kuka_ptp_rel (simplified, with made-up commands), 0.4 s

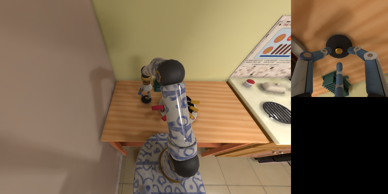R joints -16 38 1 93 -1 49 -10, 546 144 60, 1 0 -100, 89 45 1, 50, tips 0 -33 147, 29 16 147, -29 16 147. Torso joints 569. Base. Head 0 52. Camera 16 151 707, 62 0 -78, 0 -100 0

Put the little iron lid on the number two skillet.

PTP_REL {A1 0.04, A2 0.48, A3 0.06, A4 0.19, A5 -0.08, A6 -0.62, A7 -0.22}
GRIP(43.3)
SET_thumb({thumb_x 0.0, thumb_y 5.1, thumb_z 0.0})
SET_index({index_x -5.1, index_y -3.0, index_z 0.1})
SET_middle({middle_x 5.1, middle_y -3.0, middle_z 0.0})
